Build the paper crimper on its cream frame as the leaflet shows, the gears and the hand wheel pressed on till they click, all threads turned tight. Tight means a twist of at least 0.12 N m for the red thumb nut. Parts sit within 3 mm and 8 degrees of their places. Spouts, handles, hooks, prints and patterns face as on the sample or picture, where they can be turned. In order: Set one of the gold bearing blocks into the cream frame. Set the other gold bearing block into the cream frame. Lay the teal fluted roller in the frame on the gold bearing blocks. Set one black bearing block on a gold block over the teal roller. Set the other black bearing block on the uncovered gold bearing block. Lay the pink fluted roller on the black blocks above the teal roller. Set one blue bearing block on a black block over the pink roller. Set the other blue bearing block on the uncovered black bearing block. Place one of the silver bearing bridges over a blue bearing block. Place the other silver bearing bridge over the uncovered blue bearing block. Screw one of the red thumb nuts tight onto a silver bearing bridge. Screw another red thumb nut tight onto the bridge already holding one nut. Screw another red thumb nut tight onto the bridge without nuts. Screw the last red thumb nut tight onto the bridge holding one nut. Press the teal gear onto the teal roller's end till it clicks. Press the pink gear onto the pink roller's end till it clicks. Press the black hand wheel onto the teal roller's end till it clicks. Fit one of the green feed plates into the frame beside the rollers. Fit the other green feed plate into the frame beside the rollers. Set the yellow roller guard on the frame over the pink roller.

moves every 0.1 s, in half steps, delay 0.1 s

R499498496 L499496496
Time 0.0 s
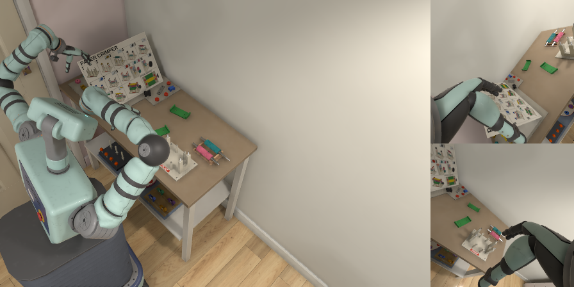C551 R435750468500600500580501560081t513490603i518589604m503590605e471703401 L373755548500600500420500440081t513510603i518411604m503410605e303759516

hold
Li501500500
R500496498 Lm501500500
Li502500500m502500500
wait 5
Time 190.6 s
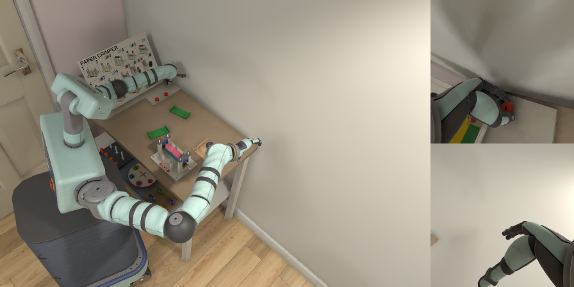C551 R553765453539588527572452550081t513490603i518589604m503590605e491738359 L463838625499600500525500403017t512477605i520447606m506447605e407793559

L496496497i499507498
Lt502491498m499504499
hold
L496492497
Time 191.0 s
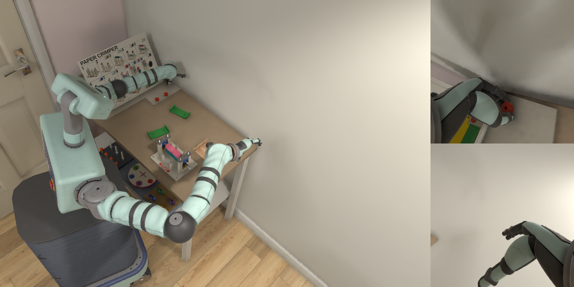C551 R553765453539588527572452550081t513490603i518589604m503590605e491738359 L463838625499600500525500403017t512476605i521447606m505447605e407794559

L497472491500502500500t502490498m500503499
L499454482500508500500
L503454456500518500500e470512509
L510460431500528500500t502488497i499507498m500504499e463522506
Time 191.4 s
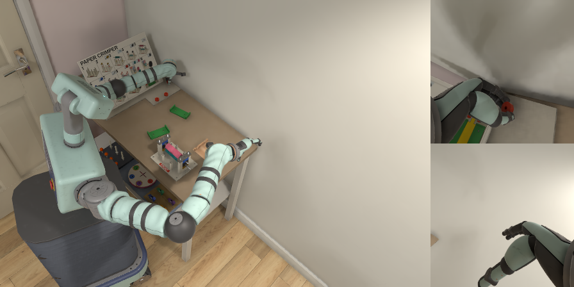C551 R553765453539588527572452550081t513490603i518589604m503590605e491738359 L463833623499600500523500403016t512476605i521447606m505448605e404794560

L511466421498532500500i498508497
L513472421498534500500m500504498
L515476423500534500500
L516478428498534500500
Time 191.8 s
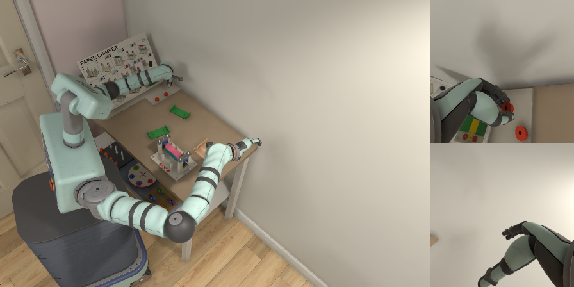C551 R553765453539588527572452550081t513490603i518589604m503590605e491738359 L466825605500600501496501400016t512476605i520447606m505448605e395801560

L518480430498536502500
L516480430498536502500
L516480432498536500500e494502501
L517482434498536500500
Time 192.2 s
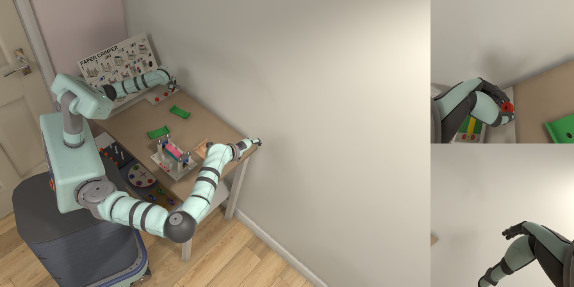C551 R553765453539588527572452550081t513490603i518589604m503590605e491738359 L470821590500600500469500405016t512476605i520447606m505448605e393803559

L517484436500536500500
L515484438500536500500
L515484438498536500500
L516484440498536500500
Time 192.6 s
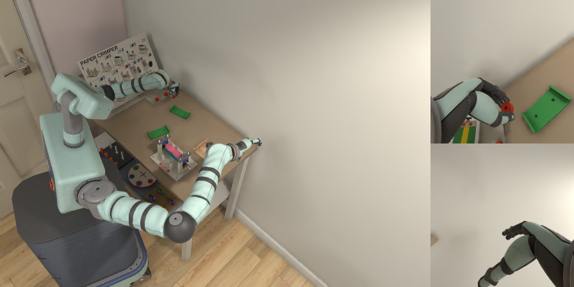C551 R553765453539588527572452550081t513490603i518589604m503590605e491738359 L474819578500600501447501415016t512476605i520447606m505448605e392804559

L516484440498536500500
L514486440500536500500
L514486442500536500500
L514486442498536500500
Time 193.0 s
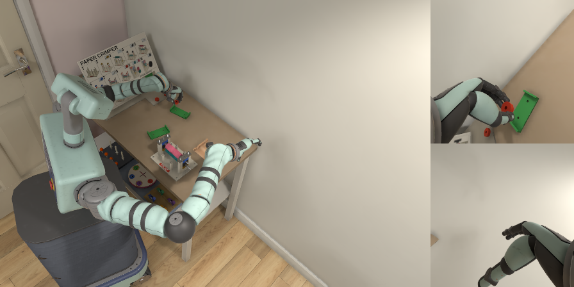C551 R553765453539588527572452550081t513490603i518589604m503590605e491738359 L478816564500600501426501433016t512476605i520447606m505448605e394804559

L514486442498536500500
L514484442500534500500t501488496m500503499
L514484442500534500500
L514486442498536500500
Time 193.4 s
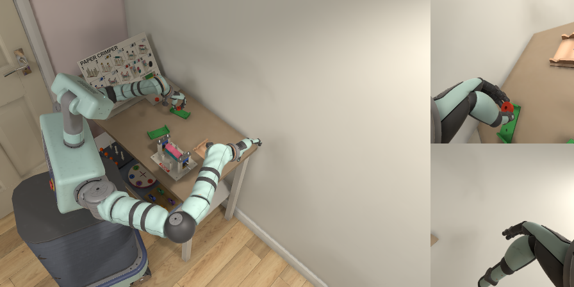C551 R553765453539588527572452550081t513490603i518589604m503590605e491738359 L481813551500600501410500455016t512476605i520447606m505448605e397804558

L514486440498536500500
L514486440500536500500e529504485
L514486440500536500500e531504483
L514486440498536500500e531500483
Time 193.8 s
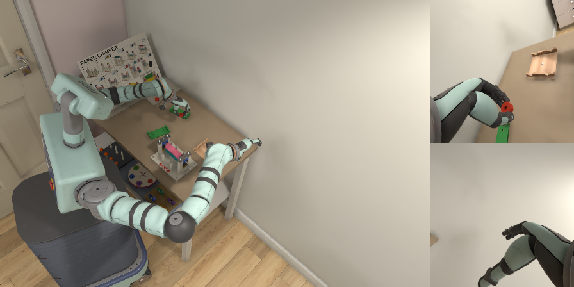C551 R553765453539588527572452550081t513490603i518589604m503590605e491738359 L485811538500600501402500482016t511476604i520447606m505447605e402804556

L514484440498534500500e531498483
L512484439500534500500e534496481
L513484435500536500500e536496480
L513484433498536500500e538494478
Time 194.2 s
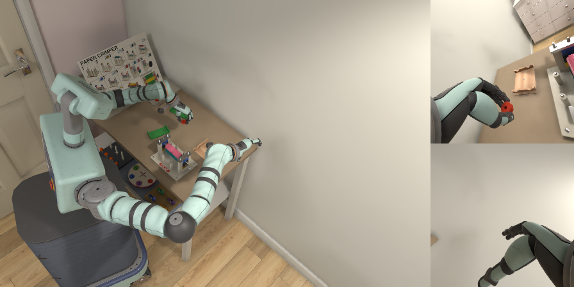C551 R553765453539588527572452550081t513490603i518589604m503590605e491738359 L489808524500600501400500509016t511476604i520447606m505447605e409803552

L513484433498536500500e539494476
L512482431500534500500e541492472
L512480431500534500500e542490469
L512480427500534500500e542490467
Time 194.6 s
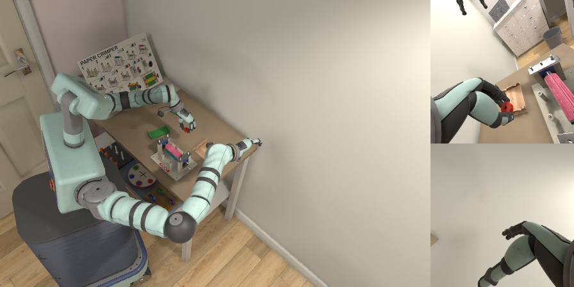C551 R553765453539588527572452550081t513490603i518589604m503590605e491738359 L492805509500600500407500536016t511476604i520447606m505447605e417801547

L511480423498534500500e542488465
L507480422498534500500e541488462
L504484428500532498500e537492462
L500496437500526498500
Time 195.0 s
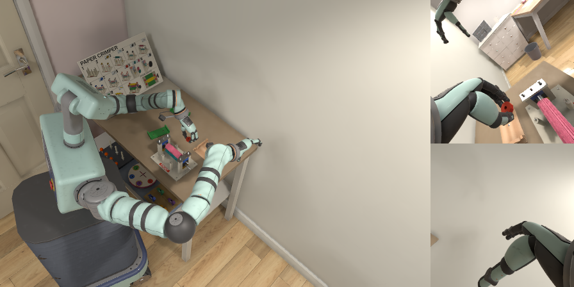C551 R553765452539588527572452550081t513490603i518589604m503590605e491738359 L495801492500600500420500559016t511476604i520447606m505447605e427798539

L496518463498514500500
L495536491
L496526501
L498506502
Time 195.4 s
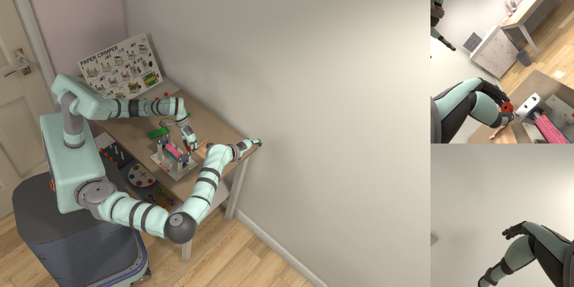C551 R553765452539588527572452550081t513490603i518589604m503590605e491738359 L496806484500600500428500569016t511476604i520447606m505447605e429801534

hold
hold
hold
hold
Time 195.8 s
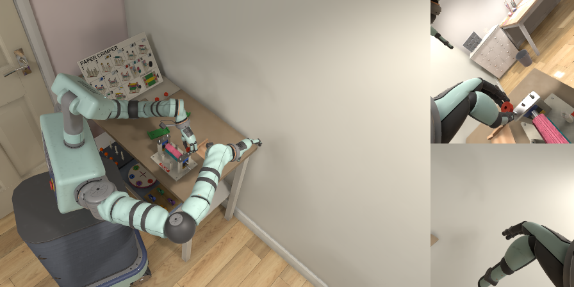C551 R553765452539588527572452550081t513490603i518589604m503590605e491738359 L496807483500600500427500569016t511476604i520447606m505447605e429801534

L495498503
L495498505
hold
L498496502t503488497m500504499
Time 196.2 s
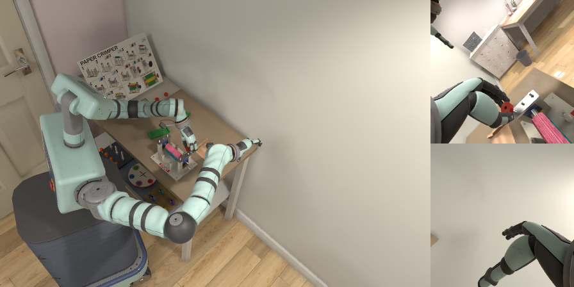C551 R553765452539588527572452550081t513490603i518589604m503590605e491738359 L496807484500600500427500569016t511476604i520447606m505447605e428802535

hold
hold
L498498502
L498502502498500500500
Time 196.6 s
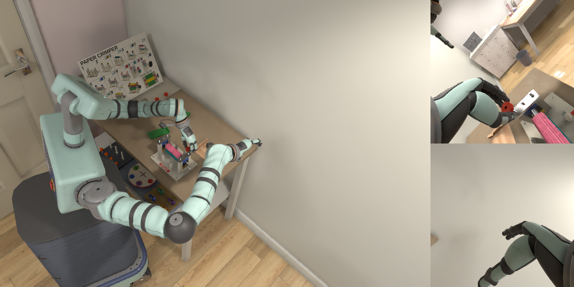C551 R553765452539588527572452550081t513490603i518589604m503590605e491738359 L496807484500600500427500569016t512476604i520447606m505448605e428802535

L498504500496500501500
L500504500494500501500
L500504500
L498504502
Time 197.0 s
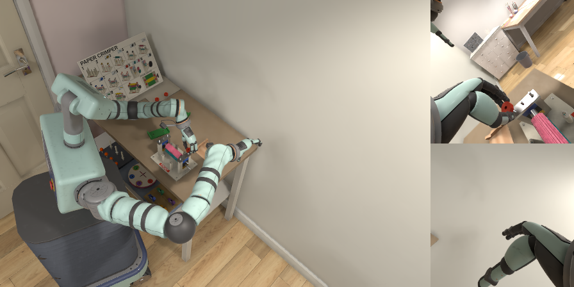C551 R553765452539588527572452550081t513490603i518589604m503590605e491738359 L496808484499600497427502569016t512476604i520447606m505448605e428803534

L496506501
L496506501
L498506500
L498506500
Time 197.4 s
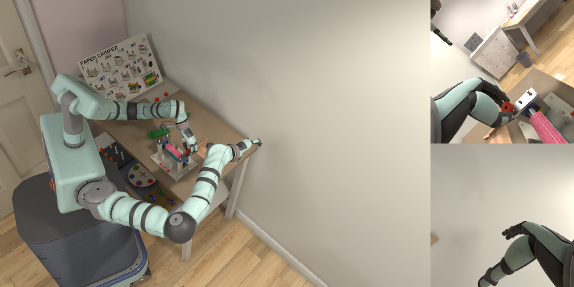C551 R553765452539588527572452550081t513490603i518589604m503590605e491738359 L496810484500600497427502569016t512476604i520447606m505448605e427804534

L498504502
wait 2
Lt501490498i499506499m500503499
Lt500496499i500502499m500501499
Lt500501500i500499500m500499500
L496498499t500501500m500499500
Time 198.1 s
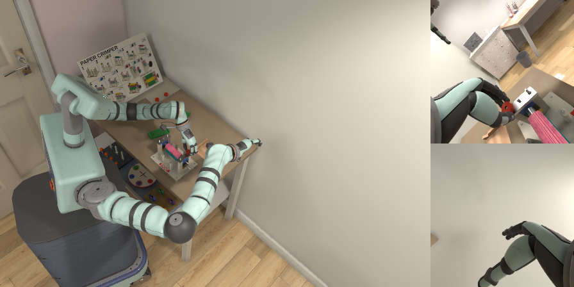C551 R553765452539588527572452550081t513490603i518589604m503590605e491738359 L496811484500600497427502569017t512477605i520447606m506447605e426805534

Lt500502500i500498500m500498500
Lt500502500i500498500m500497500
Lt500505500i500494500m500494500
Lt500505500i500493500m500493500
Lt500503500i500495500m500495500
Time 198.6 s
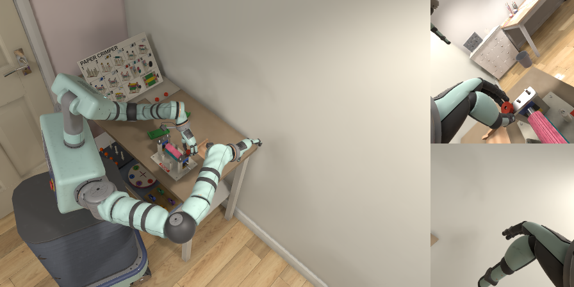C551 R553765452539588527572452550081t513490603i518589604m503590605e491738359 L496811484500600497427502569026t512481605i520442606m506442605e426805534

L498496502
hold
hold
L498498500
L501500496504502499500
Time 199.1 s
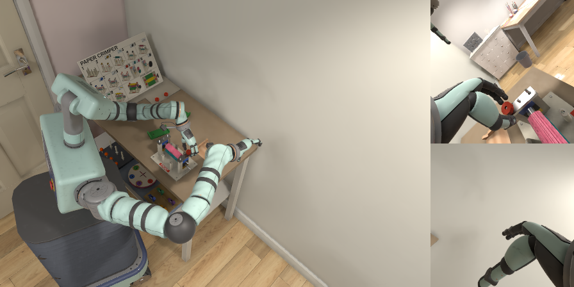C551 R553765452539588527572452550081t513490603i518589604m503590605e491738359 L496811484500600497427502569032t512483605i520439606m506439605e426805534

L506502491506502499500e511500484
L515500494504500499500
L522498502502500500500t501500500
L525496494t500497500
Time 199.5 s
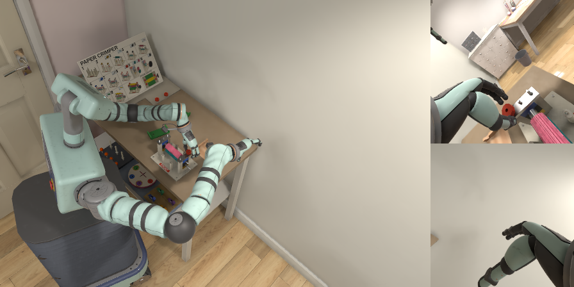C551 R553765452539588527572452550081t513490603i518589604m503590605e491738359 L498812483500600500428500569034t512485605i520439606m506439605e428805531

L523498482t500495499
L511496471500500498500t502493499
L497496467t504492499
L480496472t506494500
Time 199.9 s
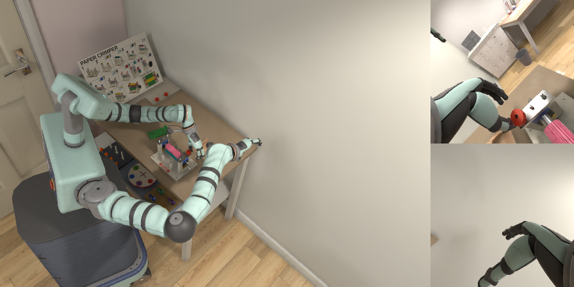C551 R553765453539588527572452550081t513490603i518589604m503590605e491738359 L503812481499600500428499570033t508485604i520439606m506439605e432803528

L468496486t507498500
L464498506t506502501
L470498521t504505501
L485498530t501506501
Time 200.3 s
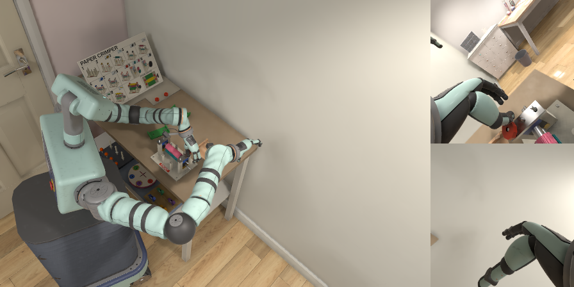C551 R553765452539588528572452550081t513490603i518589604m503590605e491738359 L498812477500600501428500570025t515476603i520439606m506439605e430804529

L499498532t499506501e493504507
L514498525t497506501
L524498512t495504501
L527498494t494500500
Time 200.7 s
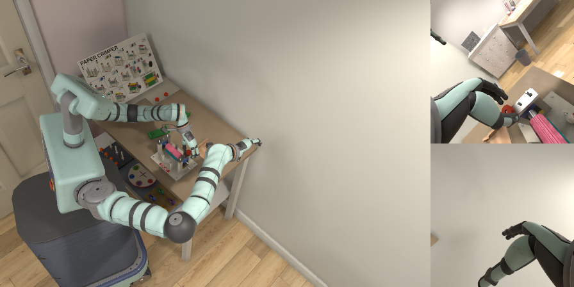C551 R553765452539588527572452550081t513490603i518589604m503590605e491738359 L498812483500600500428500569034t518485605i520439606m506439605e428805531

L526498480t494496499
L513496470t497493499
L497496467t501491499
L482496473t505492500
